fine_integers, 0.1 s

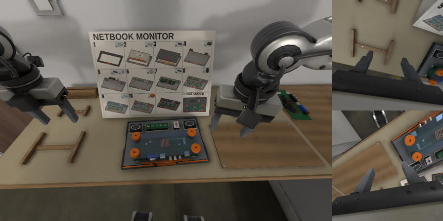R 331 -146 967, 0 0 -100, 19 98 0, 68. L 338 326 964, 0 0 -100, 15 -99 0, 70. Base. Head 4 47. Camera 119 5 1256, 68 4 -73, 7 -100 0
33139,-14570,96651,-3012,-31271,-77,6768,33839,32568,96410,-31324,-2335,-1,7011,0,0,0,659,8214

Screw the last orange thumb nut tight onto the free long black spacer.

34484,-18185,97851,-3012,-31240,-6,6768,33845,32571,96403,-31316,-2335,-2,7010,0,5,4,656,8214
